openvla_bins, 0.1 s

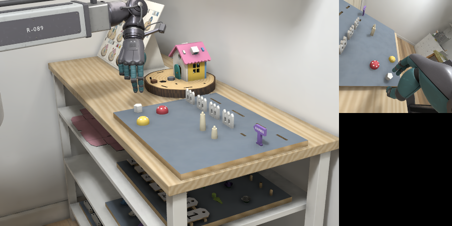R -91 -85 1384, 4 92 38, -4 39 -92, 43, tips 15 18 122, 24 77 123, 7 76 123, -8 31 78, -18 32 70. Base. Camera 505, -3 -93 -36

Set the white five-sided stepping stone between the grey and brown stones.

127 137 125 128 128 128 125 128 131 127 128 125 127 128 128 128 128 128 128 128 128 128 128 128 128
